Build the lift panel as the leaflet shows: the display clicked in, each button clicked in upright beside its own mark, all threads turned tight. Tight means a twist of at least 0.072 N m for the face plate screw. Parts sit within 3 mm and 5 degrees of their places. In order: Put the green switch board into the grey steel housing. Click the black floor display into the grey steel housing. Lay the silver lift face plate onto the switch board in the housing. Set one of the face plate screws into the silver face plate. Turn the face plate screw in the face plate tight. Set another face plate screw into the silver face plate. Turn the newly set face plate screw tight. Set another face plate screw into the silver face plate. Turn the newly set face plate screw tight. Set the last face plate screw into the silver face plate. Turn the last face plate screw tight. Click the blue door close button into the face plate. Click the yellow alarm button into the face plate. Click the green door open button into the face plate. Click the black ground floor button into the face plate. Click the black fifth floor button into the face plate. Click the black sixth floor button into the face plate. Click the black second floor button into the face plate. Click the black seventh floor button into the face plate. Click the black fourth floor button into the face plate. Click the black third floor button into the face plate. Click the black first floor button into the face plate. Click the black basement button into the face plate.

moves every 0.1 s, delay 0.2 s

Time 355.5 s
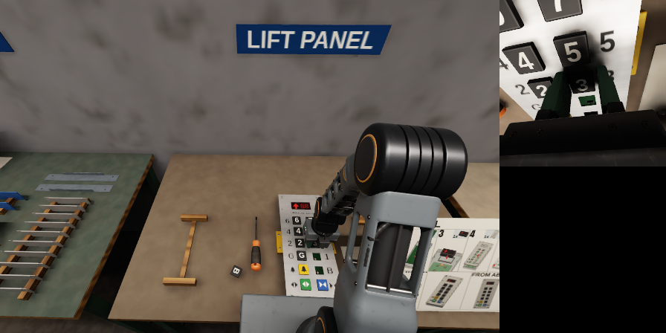C546 R560683330500600500600500496036e554555299

R513482506500507500500
R527489512500514500510
R543496519500521500500
R554500522500527500500
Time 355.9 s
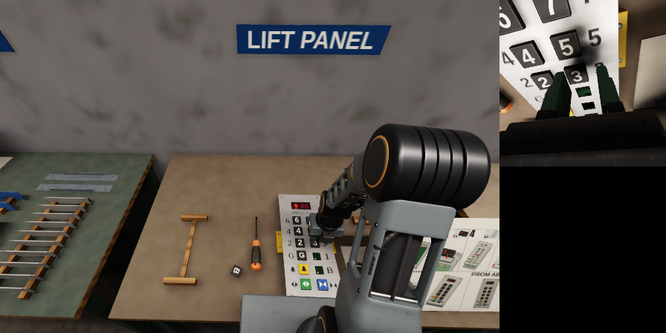C546 R566677333500600500599500486036e556552294

R559502525500530500500
R559502525500530500500
R560502524500530500500
R561501523500531499500
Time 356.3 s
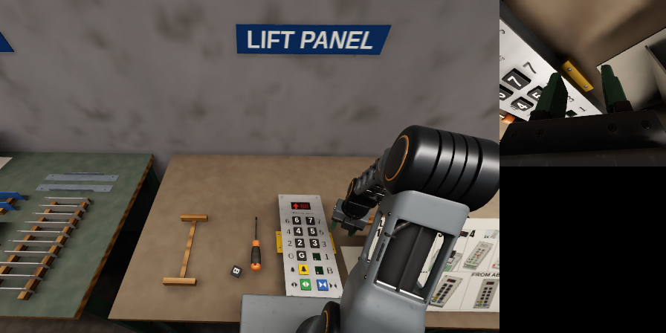C546 R590677343499600500584500446046e568558299

R561502519500530499500
R563502514500531499500
R564502508500531499500
R564502504500530500500
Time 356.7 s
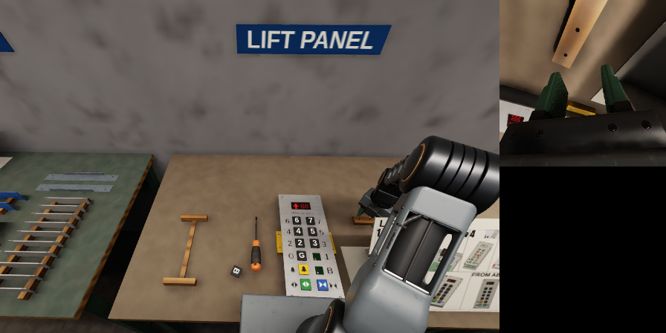C546 R617678351500600499551500414046e581567303

R564501501500529500500
R560501500500528499500
R547502499501522499500
R531502499501514499500
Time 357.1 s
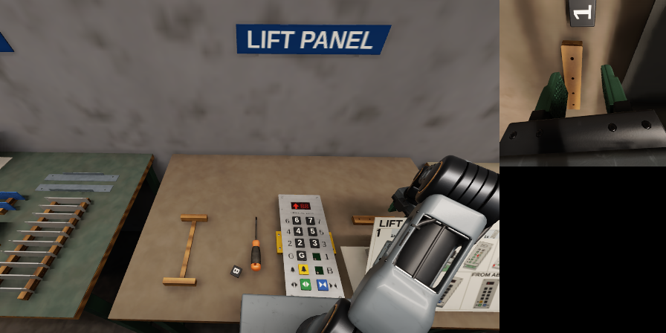C546 R644678352499600499509499400046e595580303

R515500500500507499500
hold
hold
hold
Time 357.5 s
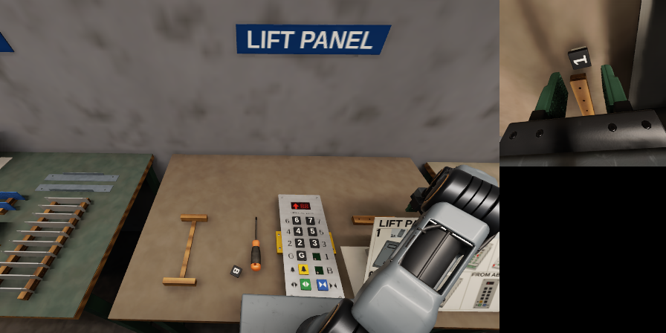C546 R653679351500600500495500400046e599584303

hold
hold
R502513502500497500500
R503524503500494500500
R503526502500495500500
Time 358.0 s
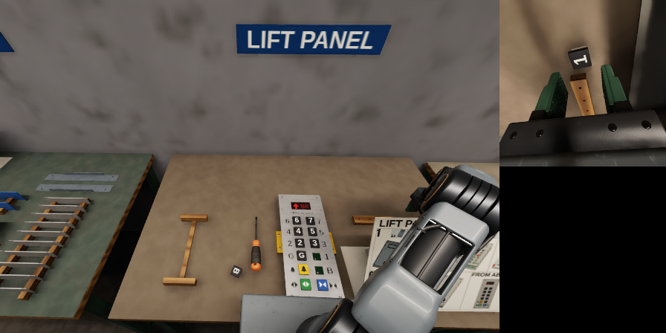C546 R653681352500600500497500400046e600586304

R501520501
R500513500500499499500
R500508500
R500504500
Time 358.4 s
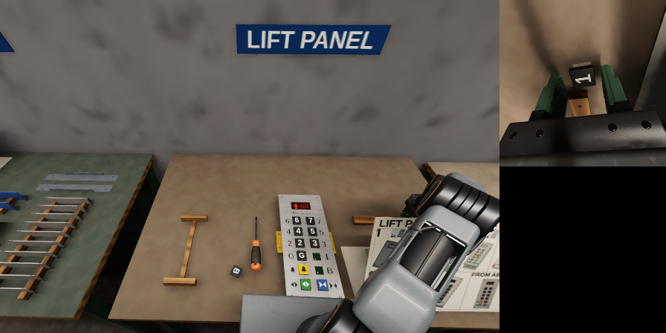C546 R654690352500600500502500400046e601592305

hold
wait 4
R500500499
hold
hold
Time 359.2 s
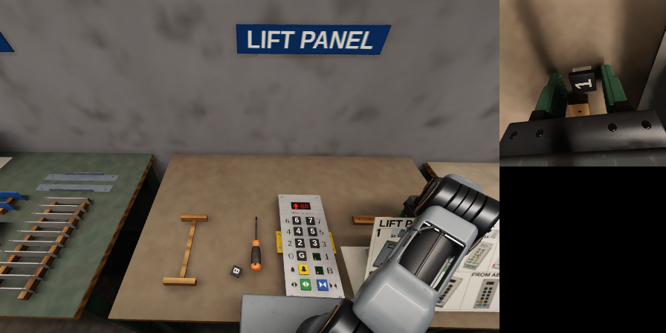C546 R654691352501600499503499400046e601593306

hold
R499499500500500500460
R499499500500500500460
R500500500500500500460
R500500500500500500460
R500500500500500500465
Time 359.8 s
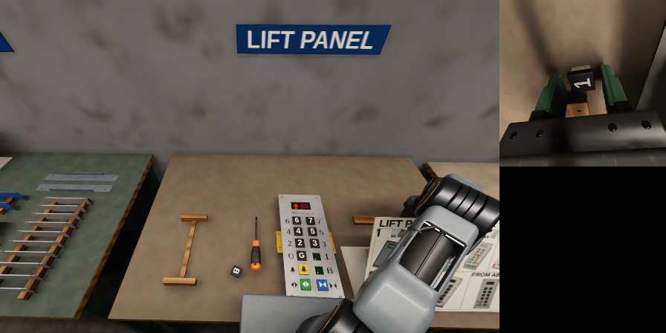C546 R654691352501600500502500400039e601592306

hold
R500494500
R500483500
R494473499
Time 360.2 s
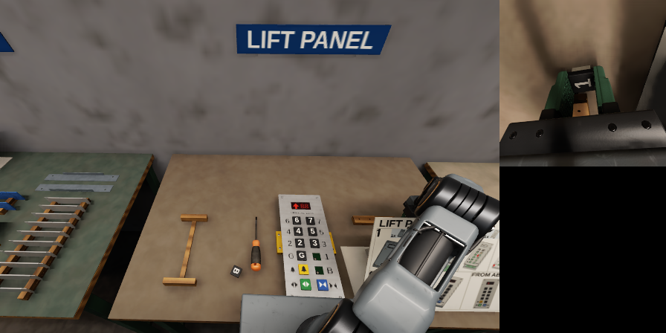C546 R654691352500600499502499400029e601592305

R484468498
R469472497
R452483494500500501500
R441493493
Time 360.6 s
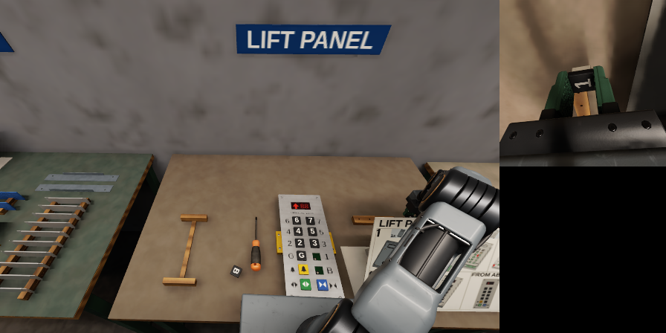C546 R649679351501600500502500400029e595579303

R437497492
R437498492
R437499493
R437499493
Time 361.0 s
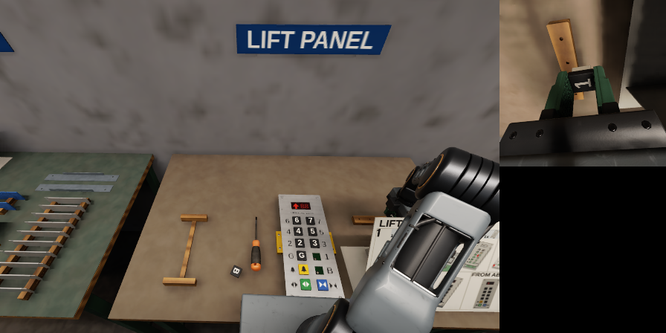C546 R624675348501600500502500400029e582565301

R437498492
R436498492
R436499493
R436499493
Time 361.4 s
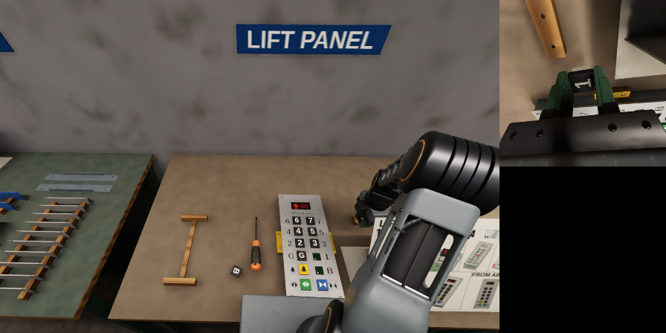C546 R596674345501600500502500400029e568557298

R436498493
R445499494
R460500495
R477500497
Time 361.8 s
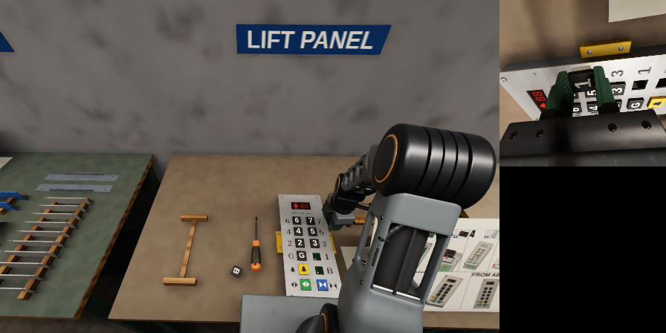C546 R569673342501600500503500400029e556553296

R490500499
hold
hold
hold
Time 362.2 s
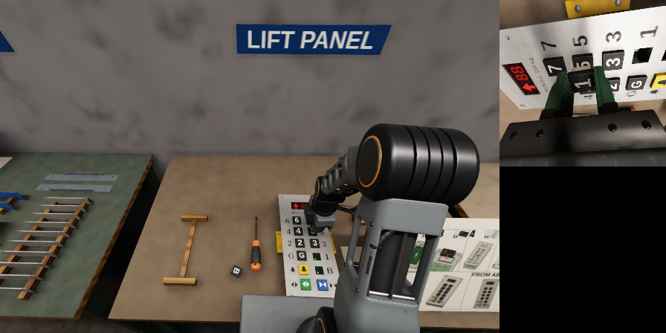C546 R560673341500600500502500400029e553552295

hold
hold
R500500501
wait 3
B496500500
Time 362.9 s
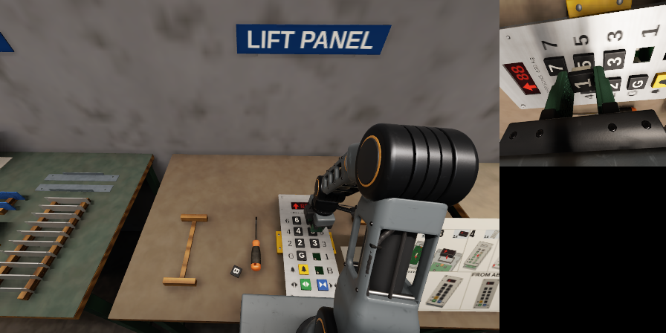C546 R560674341500600500502500400029e553552296

B484500500
B468500500
B457500501
R500499499 B456500502
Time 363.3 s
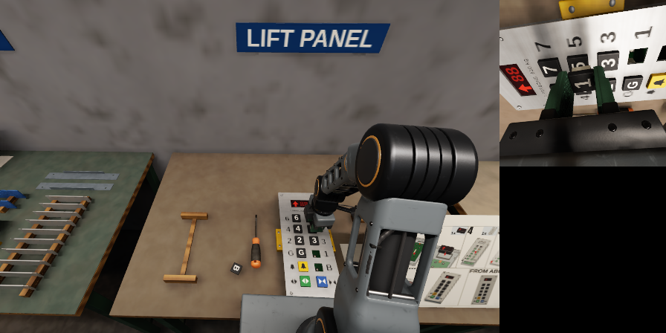C546 R560674341500600499502499400029e553552295

B464500502
B479500501
hold
hold
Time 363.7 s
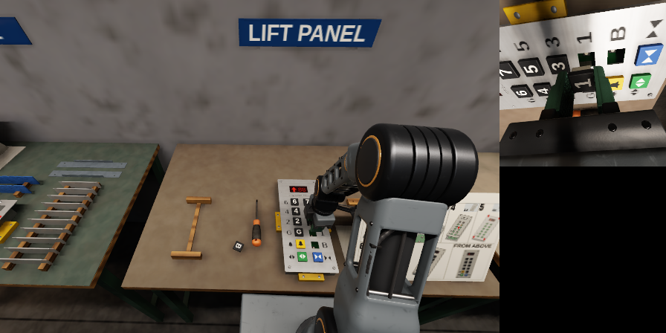C546 R560673342500600500502500400029e553552296

hold
hold
R498505500500504500500 B500500500
R496511502500507500500
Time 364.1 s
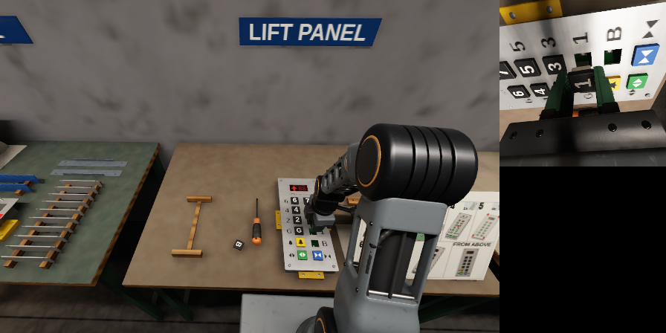C546 R560673342500600500502500400029e553552296

R497509502500505500500
hold
hold
hold
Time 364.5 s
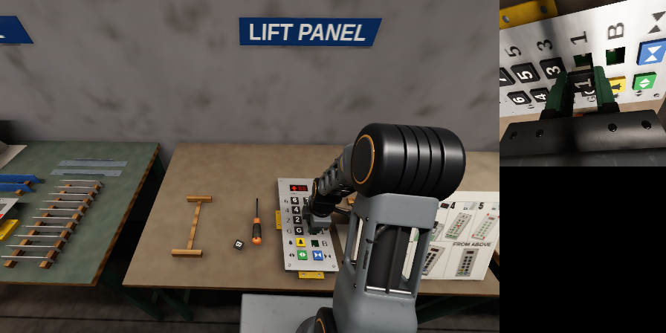C546 R559677342500600500496500400029e553554298

R503504498
R506509497
R505511498
R502511499
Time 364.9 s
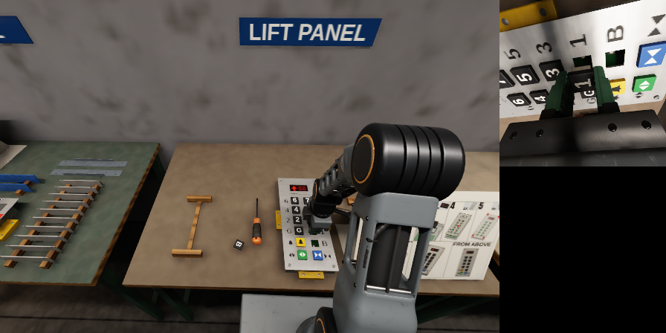C546 R560679341500600500496500400029e554555300

R501510500
R500508500
R500507500
R500505500
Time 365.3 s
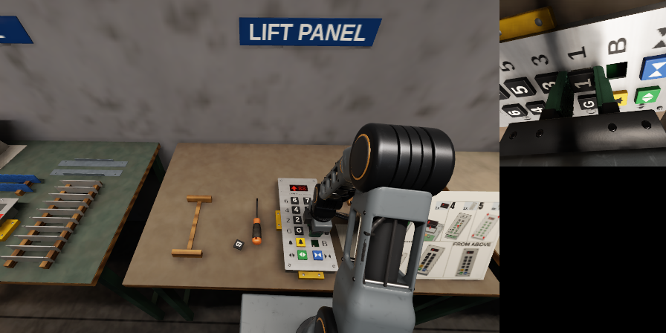C546 R561683341500600500496500400029e554557303

R500505500
R501506500
hold
hold
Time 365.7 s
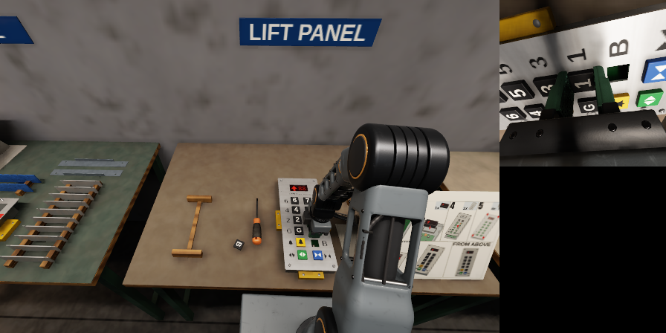C546 R561684341500600499496499400029e554558304

R501503500501500501510
R501500500501500501504
hold
hold
hold
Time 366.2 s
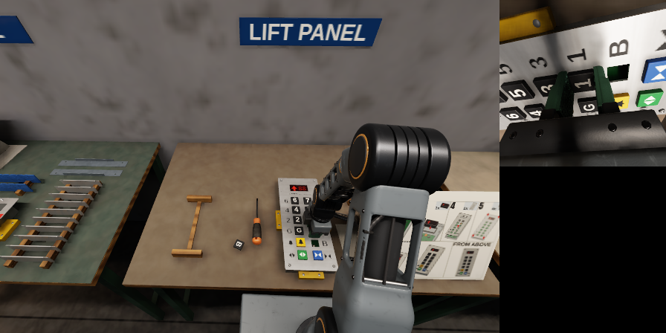C546 R561683341500600499496499400029e555558303

R500500501500500500500
hold
hold
hold
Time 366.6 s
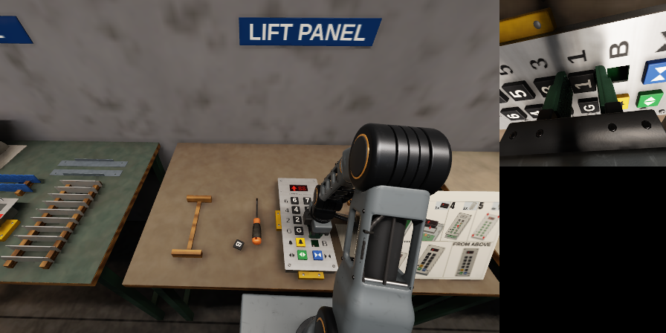C546 R561684341500600500496500400033e554558303

hold
R500490500
R497482499
R486483497500502500500
R473489496500505500513
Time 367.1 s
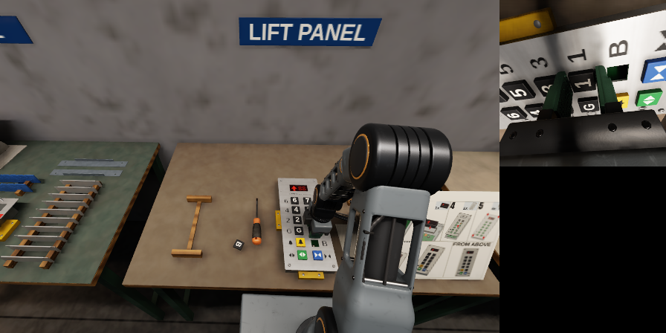C546 R561681341500600500496500400033e554555300

R457496495500507500500
R444501492500509500500
R439502492500511501500
R439502492500511501500
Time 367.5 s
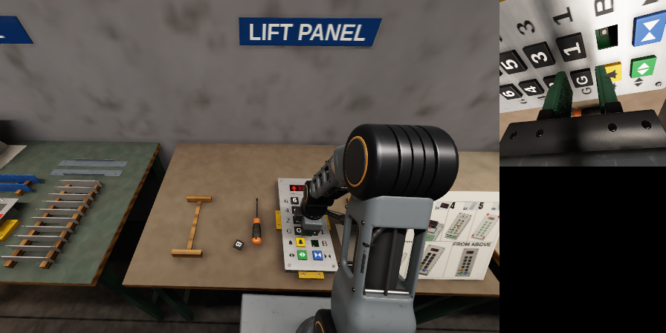C546 R546677339500600500487500401033e544553297

R439503491500510501500
R438503491500511501500
R438502491500511501500
R442502492500510501500
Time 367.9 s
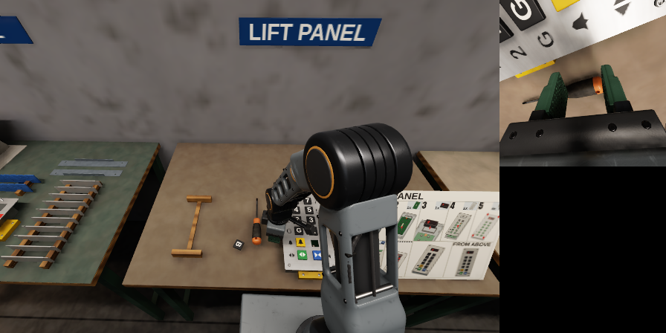C546 R520678336500600500472500404046e531554296

R454502494500508501500
R469502496499505501500
R484501498500503501500
hold
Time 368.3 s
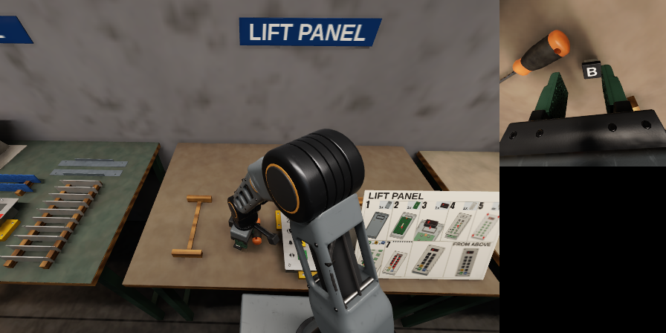C546 R498679333500600500459500409046e521557295

hold
hold
R501511501
R501522501
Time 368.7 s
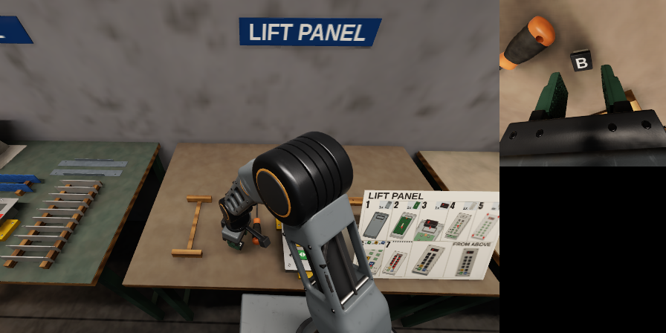C546 R495679332500600500457500410046e521557295

R501524501
R501519501
R501512500500500500500
R500507500
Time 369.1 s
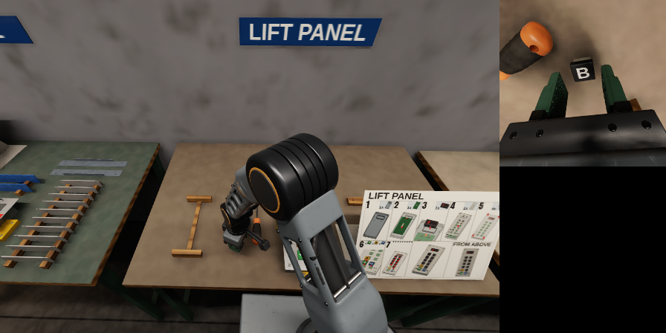C546 R496687333500600500457500410046e517562300

hold
hold
hold
hold
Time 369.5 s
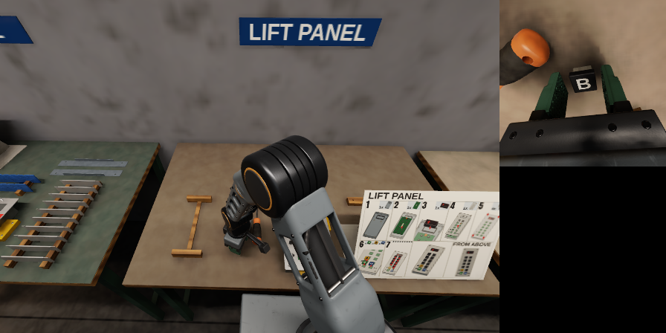C546 R496690333500600500457500410046e516564301

R500500500500500500460
R500500500500500500460
R500500500500500500460
R500500500500500500460
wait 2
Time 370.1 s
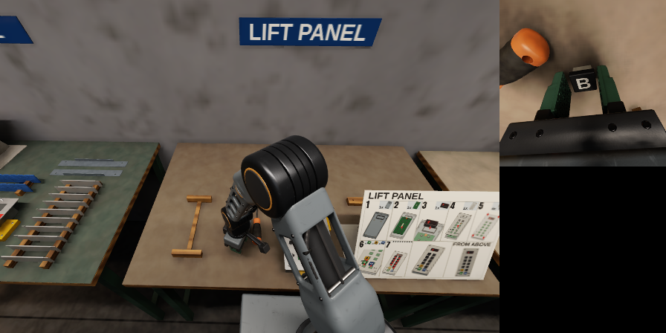C546 R496690333500600500457500410030e516564301

R500498500
R501490500
R502481500500499500500
R507473499500495500500
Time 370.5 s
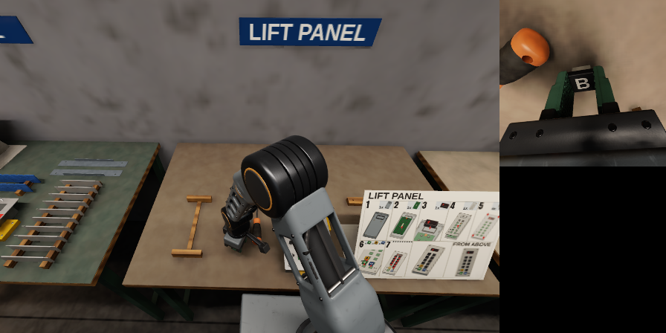C546 R496689333500600500457500410029e517562300

R514471499500488500500
R529479499500475499500
R543489499500463499500
R551497500499456499500
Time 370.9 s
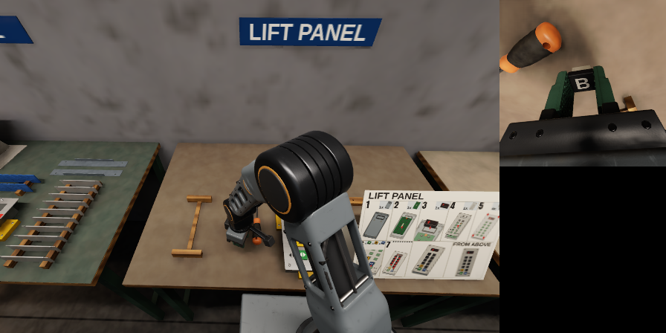C546 R500678333499600500470500404029e525555294

R554500499500454499500
R554500499500453499500
R554500499500452499500
R555501499500452499500
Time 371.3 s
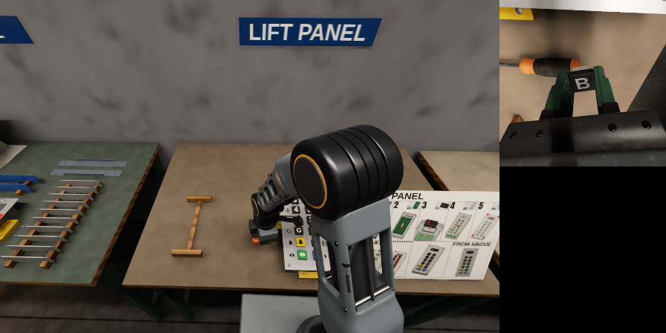C546 R522676332500600500535500406029e536551293

R555501499500453499500
R553500499500454499500
R550500499500457499500
R538500499500467499500
